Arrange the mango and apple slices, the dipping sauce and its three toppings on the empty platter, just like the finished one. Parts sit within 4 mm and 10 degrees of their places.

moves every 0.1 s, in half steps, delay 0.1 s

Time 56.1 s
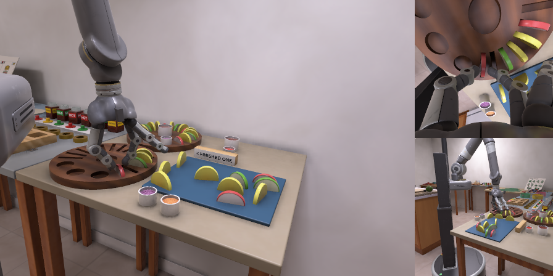C517 R445566413508600505580491560016t500479676i530622660m500518678r470622660e422404378

R520458496500496500500
R553470490500492500500i500503497r500503497
R584482485500486500500i500501499r500501499
R602492482500482500500e563500485
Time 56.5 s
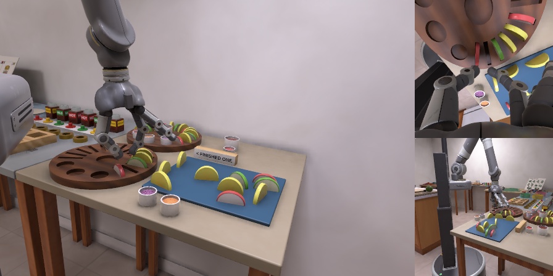C517 R456559411507600506575490565016t500479676i530625657m500518678r470625657e428400371

R608496481500480500500e564506489
R606500480500476500500
R606500480500476500500
R610500478501474498500
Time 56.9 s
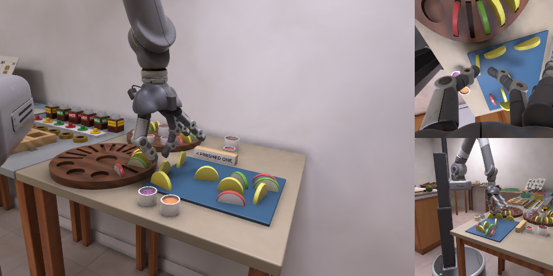C517 R480558406506600507563491577016t500479676i530625657m500518678r470625657e444402368

R612500480501472498500
R613500478501474498500
R615500479501476498500
R612504480500478500500
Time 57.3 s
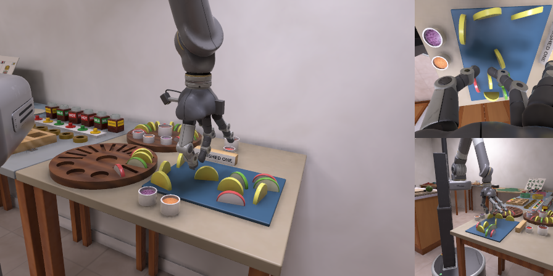C517 R505558401505599509546490588016t500479676i530625657m500518678r470625657e461406361

R606506480500480500500
R584514485501486498500
R553520490501492498500
R524516497
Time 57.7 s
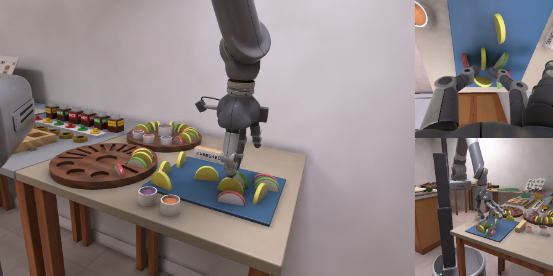C517 R523561398503599510536490593016t500479676i530625657m500518678r470625657e473412358

hold
R500500500
R498500499
hold
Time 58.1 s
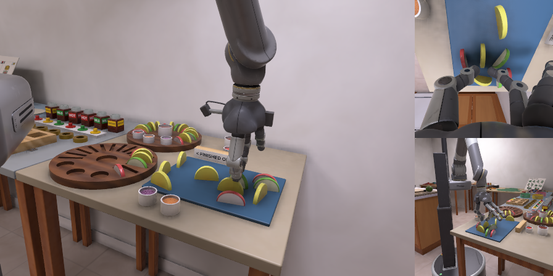C517 R524562398504599510536490593016t500479676i530625657m500518678r470625657e474413358

hold
R500516500
R500530500
R499534502
R499528502t500505499m500497500
